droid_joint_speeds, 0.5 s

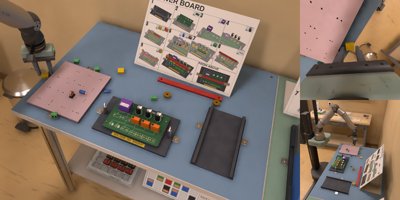R joints -9 36 -6 104 5 41 -35, 554 40 4, 0 0 -100, -58 82 0, 34. Torso joints 503. Base. Camera -4 -616 760, 61 22 -76, 40 -91 6

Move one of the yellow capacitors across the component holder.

[0.00, 0.01, 0.00, -0.01, 0.00, 0.02, 0.01, 1.00, 0.000, 0.000, 0.000, 0.000]
